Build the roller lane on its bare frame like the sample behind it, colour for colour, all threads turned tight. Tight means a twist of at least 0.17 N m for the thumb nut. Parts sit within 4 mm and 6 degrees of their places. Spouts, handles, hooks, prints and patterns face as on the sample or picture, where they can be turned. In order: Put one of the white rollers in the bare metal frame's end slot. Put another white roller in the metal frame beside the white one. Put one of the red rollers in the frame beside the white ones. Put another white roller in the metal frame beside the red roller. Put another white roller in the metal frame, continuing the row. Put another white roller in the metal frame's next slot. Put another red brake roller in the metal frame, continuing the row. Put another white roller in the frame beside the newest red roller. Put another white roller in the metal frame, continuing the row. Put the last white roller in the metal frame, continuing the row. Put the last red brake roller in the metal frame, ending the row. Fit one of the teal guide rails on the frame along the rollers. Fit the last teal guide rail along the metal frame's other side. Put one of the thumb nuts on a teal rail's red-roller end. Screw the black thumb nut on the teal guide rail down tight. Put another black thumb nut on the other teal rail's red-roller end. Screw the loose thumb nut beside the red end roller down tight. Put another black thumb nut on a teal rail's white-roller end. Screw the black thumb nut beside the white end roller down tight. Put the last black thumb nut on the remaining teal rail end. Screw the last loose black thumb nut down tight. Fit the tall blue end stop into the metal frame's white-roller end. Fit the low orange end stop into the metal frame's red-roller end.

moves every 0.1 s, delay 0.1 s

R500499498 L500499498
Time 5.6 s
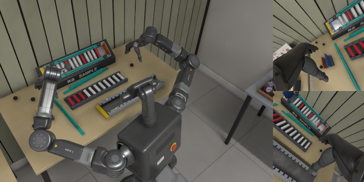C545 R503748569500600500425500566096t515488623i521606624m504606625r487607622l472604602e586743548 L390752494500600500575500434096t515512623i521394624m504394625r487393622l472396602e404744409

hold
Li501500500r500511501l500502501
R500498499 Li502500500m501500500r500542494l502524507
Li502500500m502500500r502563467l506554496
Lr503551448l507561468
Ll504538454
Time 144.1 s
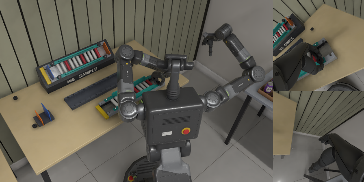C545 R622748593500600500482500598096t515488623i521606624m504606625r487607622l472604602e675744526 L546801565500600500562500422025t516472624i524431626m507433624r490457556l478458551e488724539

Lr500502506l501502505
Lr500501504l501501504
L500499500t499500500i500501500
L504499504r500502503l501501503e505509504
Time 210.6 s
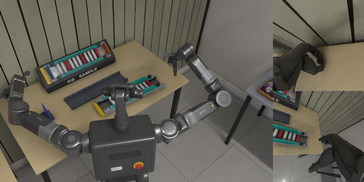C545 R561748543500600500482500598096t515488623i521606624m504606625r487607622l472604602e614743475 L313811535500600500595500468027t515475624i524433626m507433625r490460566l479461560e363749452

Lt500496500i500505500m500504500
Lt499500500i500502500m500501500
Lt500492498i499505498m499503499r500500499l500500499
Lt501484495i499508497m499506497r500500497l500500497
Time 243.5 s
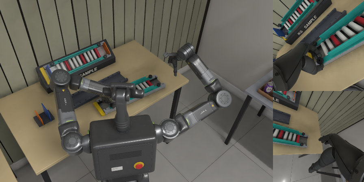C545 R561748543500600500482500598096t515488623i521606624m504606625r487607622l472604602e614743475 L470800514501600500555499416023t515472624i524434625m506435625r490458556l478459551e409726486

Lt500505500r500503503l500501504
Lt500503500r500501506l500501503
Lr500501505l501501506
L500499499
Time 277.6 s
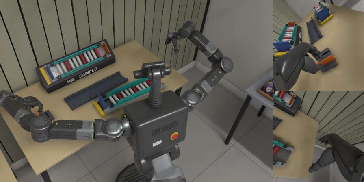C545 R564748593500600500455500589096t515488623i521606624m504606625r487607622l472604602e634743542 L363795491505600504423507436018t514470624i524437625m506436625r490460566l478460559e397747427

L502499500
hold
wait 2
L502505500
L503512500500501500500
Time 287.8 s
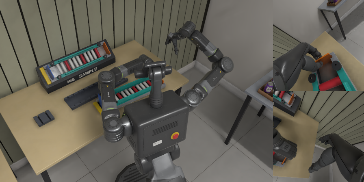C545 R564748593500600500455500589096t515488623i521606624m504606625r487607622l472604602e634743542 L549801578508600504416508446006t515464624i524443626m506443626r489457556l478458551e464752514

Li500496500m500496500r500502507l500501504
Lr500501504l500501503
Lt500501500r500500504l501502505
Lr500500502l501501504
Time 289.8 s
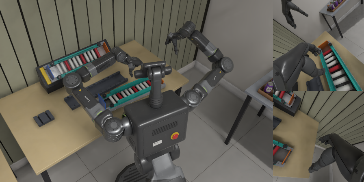C545 R564748593500600500455500589096t515488623i521606624m504606625r487607622l472604602e634743542 L507770554508600504416509446054t515488624i524418626m506418626r490460566l479461560e423737491

hold
hold
hold
hold
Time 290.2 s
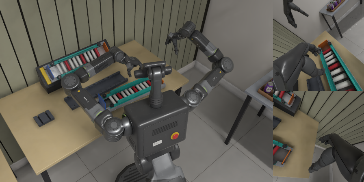C545 R564748593500600500455500589096t515488623i521606624m504606625r487607622l472604602e634743542 L506769553508600504416509446054t515488624i524418626m506418626r490460566l479461560e422737490

hold
hold
hold
hold
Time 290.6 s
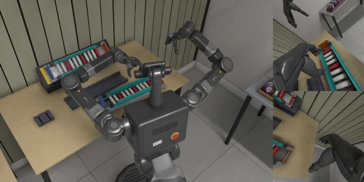C545 R564748593500600500455500589096t515488623i521606624m504606625r487607622l472604602e634743542 L506769553508600504416508446054t515488624i524418626m506418626r490460566l479461560e422737490

hold
hold
hold
hold
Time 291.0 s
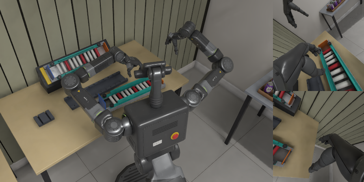C545 R564748593500600500455500589096t515488623i521606624m504606625r487607622l472604602e634743542 L506769553508600504416508446054t515488624i524418626m506418626r490460566l479461560e422737490

done
